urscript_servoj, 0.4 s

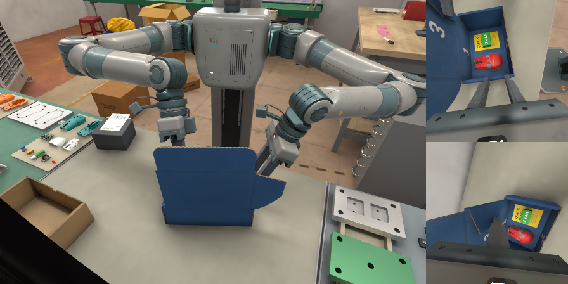R joints 97 23 -89 96 -105 73 -24, 715 -7 153, 43 21 -88, -88 -13 -46, 0. L joints 82 47 -77 108 95 -77 -20, 600 157 89, 7 -38 -92, -98 -17 0, 44. Torso joints 600. Base. Camera 1077 147 595, -76 -17 -63, -21 98 -1
servoj([1.6859, 0.3988, -1.5566, 1.6805, -1.8378, 1.2801, -0.4255]) # right
rq_move(255) # right
servoj([1.4349, 0.8128, -1.3405, 1.8813, 1.6514, -1.3436, -0.3482]) # left
rq_move(167) # left
set_torso([0.600])
set_base([0.000, 0.000, 0.0000])

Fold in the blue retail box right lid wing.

servoj([1.6819, 0.3865, -1.5575, 1.6537, -1.8455, 1.2697, -0.4365]) # right
servoj([1.4266, 0.8072, -1.3546, 1.8807, 1.6318, -1.3436, -0.3348]) # left
set_base([0.000, 0.000, 0.0002])
